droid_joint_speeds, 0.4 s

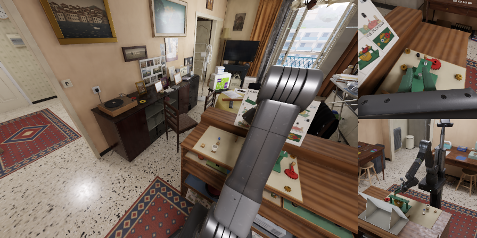R joints 0 38 78 121 -56 93, 637 -121 187, 32 -71 -63, -89 -46 6, 20. Torso joints 513. Base. Camera -96 50 687, 68 47 -57, 57 -82 0

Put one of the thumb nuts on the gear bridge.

[0.03, -0.08, 0.14, -0.36, 0.36, -0.32, 0.82, 0.000, 0.000, 0.000, 0.000]
